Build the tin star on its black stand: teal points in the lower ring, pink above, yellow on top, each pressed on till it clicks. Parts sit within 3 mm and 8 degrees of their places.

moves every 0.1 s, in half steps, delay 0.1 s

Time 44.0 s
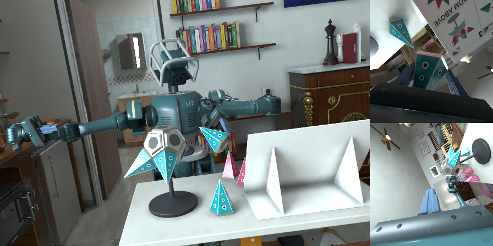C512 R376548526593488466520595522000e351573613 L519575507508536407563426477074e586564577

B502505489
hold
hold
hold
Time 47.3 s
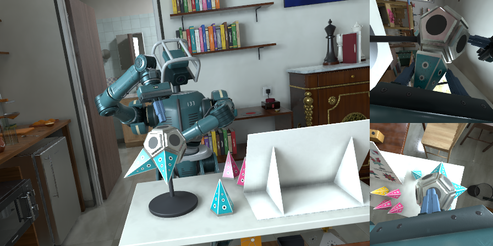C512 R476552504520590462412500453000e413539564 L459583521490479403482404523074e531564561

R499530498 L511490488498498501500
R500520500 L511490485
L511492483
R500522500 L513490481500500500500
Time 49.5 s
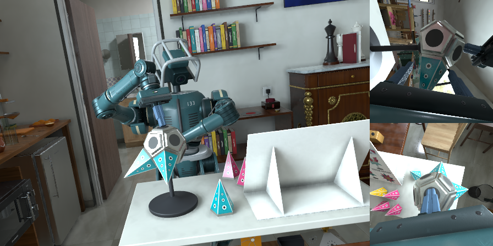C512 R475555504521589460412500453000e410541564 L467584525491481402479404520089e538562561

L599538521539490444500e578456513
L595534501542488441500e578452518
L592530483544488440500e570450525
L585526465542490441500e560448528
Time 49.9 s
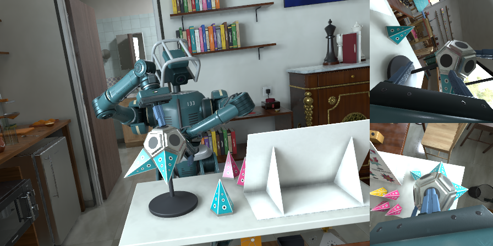C512 R475555504521589460412500453000e410541564 L490593529497516401437423489089e559551564

L578520447543490443500
L571516430542490444500
L561510415539490447500
L550506411531492459500
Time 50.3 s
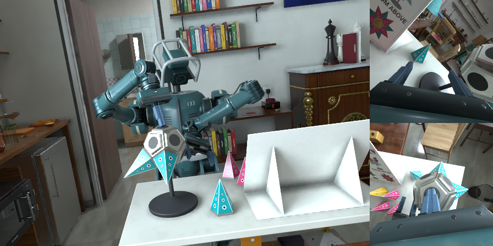C512 R475555504521589460412500453000e410541564 L507597516517542411413464466089e565542569

L534506422521496475500
L520506439510498487500
L508508460
L502508477
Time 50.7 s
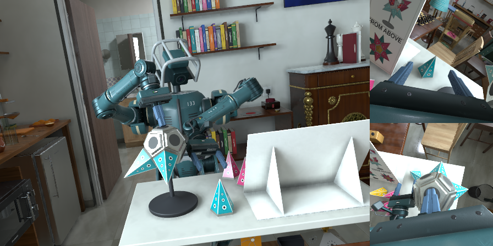C512 R475555504521589460412500453000e410541564 L513598502528549417410484460089e563542568

L501506492
hold
hold
hold
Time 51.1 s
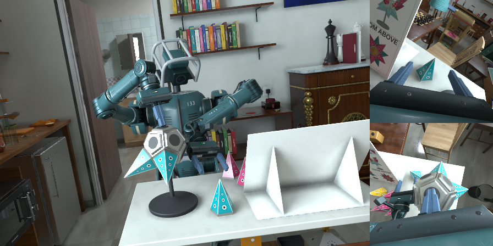C512 R475555504521589460412500453000e410541564 L513599499528548417410484460089e563543568

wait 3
L497502497
hold
hold
L500500500
L500504497
L506528485
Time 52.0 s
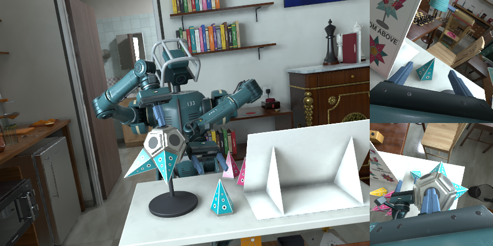C512 R475555504521589460412500453000e410541564 L513599499528548417410484460089e563543567

L512558471502500499500
L516582460e489544483
L515590456e486552483
L513582460e488552486
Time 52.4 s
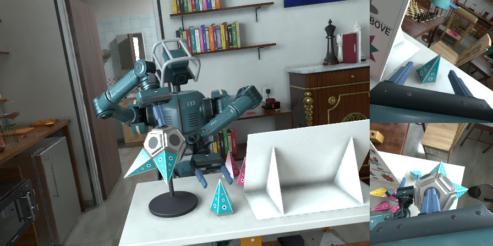C512 R475555504521589460412500453000e410541564 L515612493528549417410484460089e561549565

L513568466e488544489
L508546475
L504528486
L502514493
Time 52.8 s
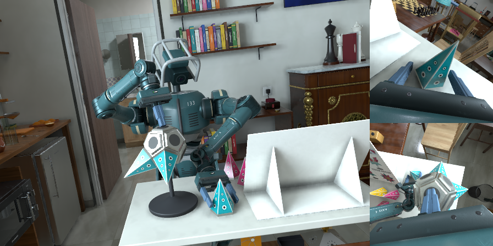C512 R475555504521589460412500453000e410541564 L517625486528549417410484460089e559559563

hold
hold
hold
L500500500500500500460
L500500500500500500460
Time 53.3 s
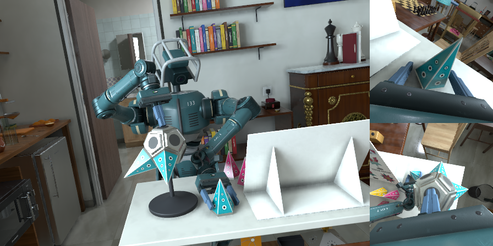C512 R475555504521589460412500453000e410541564 L517626486528549417410484460089e558560562

L499500498500500500460
L500502497500500500460
L499502498500500500490
L500502500500500500490
L498492501502500506490
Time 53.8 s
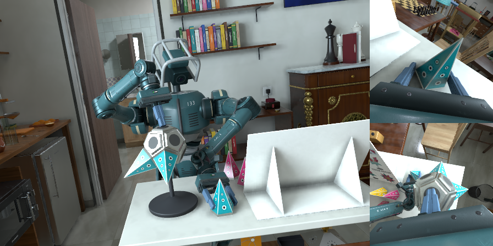C512 R475555504521589460412500453000e410541564 L517626486528549417410484460075e558560562

L493476504504500517500
L485462510508500535500
L479456515514502554500
L473454518516502565500
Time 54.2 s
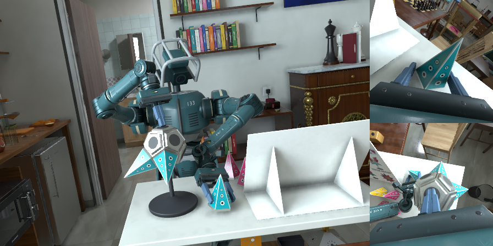C512 R475555504521589460412500453000e410541564 L516621487521555419413473459075e563557564

L469454519517502570500
L467454520517502570500e560498531
L469456519515502571500e560504534
L470458517516502572500
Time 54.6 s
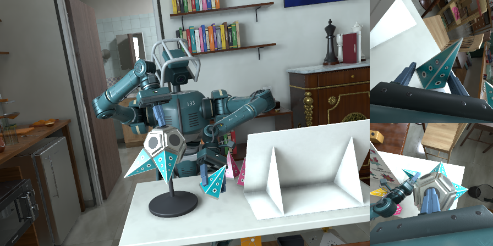C512 R475555504521589460412500453000e410541564 L510610492489568427435440454075e578555570

L470462517518502571500
L470462514517502570500
L472462513517502570500
L475464513517502570500
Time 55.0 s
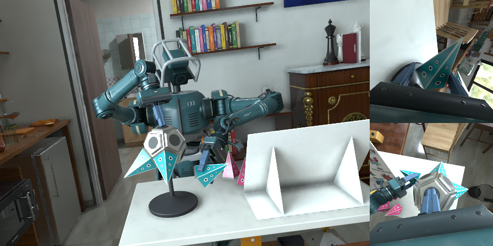C512 R475555504521589460412500453000e410541564 L503601496453561436473421445075e588560576

L475464511515502568500
L478466508515502568500
L480468507516502565500
L481474503511500551500
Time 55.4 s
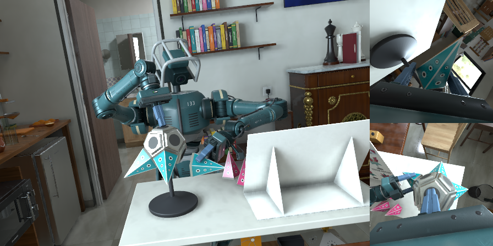C512 R475555504521589460412500453000e410541564 L498592499426537444513425435074e594570580

L480478501506500532500
L483484501503500516500
L490494501502500506500
hold
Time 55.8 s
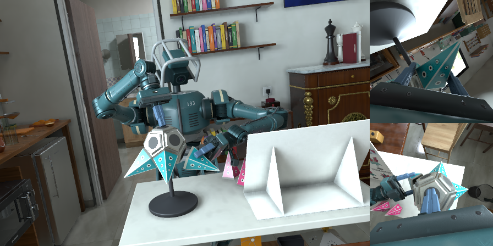C512 R475555504521589460412500453000e410541564 L494587499418519446532436430075e594578581

hold
hold
L491496502
L481490505e495470491
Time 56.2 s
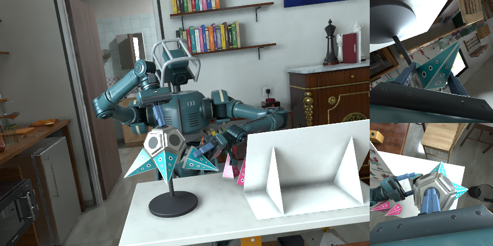C512 R475555504521589460412500453000e410541564 L494587500418519446532436430075e593578581

L481490505e495466491
L484492503e492474491
L483492504e494474492
L480492504e492468491
